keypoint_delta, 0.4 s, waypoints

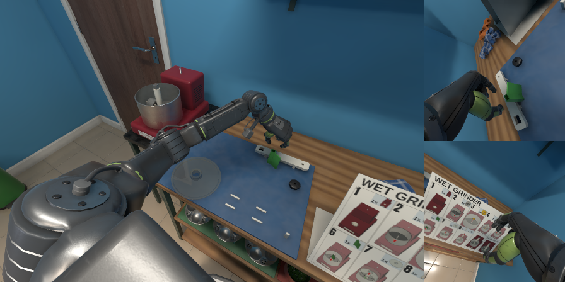R 488 296 -22, -1 100 1, 64 0 77, 61, tips 15 9 124, 24 85 125, 6 85 126, -10 40 66, -22 39 60. L 249 500 482, 16 94 30, -89 0 46, 20, tips 15 -22 124, 15 -71 126, 6 -44 75, -10 -41 66, -21 -39 59. Base. Head 39 45. Camera 626, 0 71 70, 100 0 0

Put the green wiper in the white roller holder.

R500500500497500497503500504t500500500i500500500m500500500r500500499l500500500 L499536499504499497497499502t500499500i500500500m500500500r500500500l500500499 B500500500
